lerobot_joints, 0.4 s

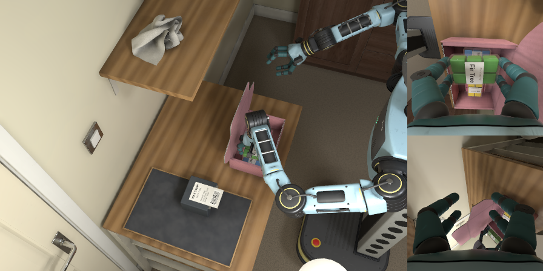R joints 87 87 -98 127 54 -32 -129, 530 -271 237, 76 29 -59, -62 2 -79, 54, tips 19 -35 131, 19 35 131, -19 35 131, -19 -35 131. L joints 70 23 -76 83 -108 93 59, 507 76 127, -1 0 -100, 100 3 -1, 78, tips 19 46 131, 19 -48 131, -19 -48 131, -19 46 131. Torso joints 753. Base. Camera 348 802 1517, 23 -45 -86, -94 -34 -7
{"right_j1.pos": 87.4, "right_j2.pos": 86.7, "right_j3.pos": -98.2, "right_j4.pos": 126.6, "right_j5.pos": 53.6, "right_j6.pos": -32.3, "right_j7.pos": -128.9, "right_grip.pos": 48, "right_thumb_x.pos": 18.6, "right_thumb_y.pos": -34.8, "right_thumb_z.pos": 130.7, "right_index_x.pos": 18.6, "right_index_y.pos": 35.4, "right_index_z.pos": 130.9, "right_middle_x.pos": -18.6, "right_middle_y.pos": 35.1, "right_middle_z.pos": 130.8, "right_ring_x.pos": -18.6, "right_ring_y.pos": -35.3, "right_ring_z.pos": 130.9, "left_j1.pos": 70.4, "left_j2.pos": 23.3, "left_j3.pos": -76.3, "left_j4.pos": 83.5, "left_j5.pos": -108.2, "left_j6.pos": 93.5, "left_j7.pos": 59.0, "left_grip.pos": 70, "left_thumb_x.pos": 18.7, "left_thumb_y.pos": 46.0, "left_thumb_z.pos": 130.7, "left_index_x.pos": 18.6, "left_index_y.pos": -48.5, "left_index_z.pos": 131.0, "left_middle_x.pos": -18.6, "left_middle_y.pos": -48.2, "left_middle_z.pos": 131.2, "left_ring_x.pos": -18.6, "left_ring_y.pos": 46.5, "left_ring_z.pos": 131.0, "t1.pos": 752.7, "forward.pos": 0.0, "left.pos": 0.0, "turn_left.pos": 0.0}

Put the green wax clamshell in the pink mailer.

{"right_j1.pos": 86.5, "right_j2.pos": 87.0, "right_j3.pos": -99.0, "right_j4.pos": 124.2, "right_j5.pos": 56.9, "right_j6.pos": -25.8, "right_j7.pos": -139.4, "right_grip.pos": 48, "right_thumb_x.pos": 18.6, "right_thumb_y.pos": -35.0, "right_thumb_z.pos": 130.7, "right_index_x.pos": 18.6, "right_index_y.pos": 35.4, "right_index_z.pos": 130.8, "right_middle_x.pos": -18.6, "right_middle_y.pos": 35.4, "right_middle_z.pos": 130.8, "right_ring_x.pos": -18.6, "right_ring_y.pos": -35.4, "right_ring_z.pos": 130.8, "left_j1.pos": 71.4, "left_j2.pos": 16.5, "left_j3.pos": -77.1, "left_j4.pos": 78.1, "left_j5.pos": -108.9, "left_j6.pos": 92.8, "left_j7.pos": 58.6, "left_grip.pos": 57, "left_thumb_x.pos": 18.7, "left_thumb_y.pos": 32.3, "left_thumb_z.pos": 130.7, "left_index_x.pos": 18.6, "left_index_y.pos": -25.3, "left_index_z.pos": 130.1, "left_middle_x.pos": -18.6, "left_middle_y.pos": -26.4, "left_middle_z.pos": 130.4, "left_ring_x.pos": -18.6, "left_ring_y.pos": 24.7, "left_ring_z.pos": 129.9, "t1.pos": 752.7, "forward.pos": 0.0, "left.pos": -0.1, "turn_left.pos": 0.0}
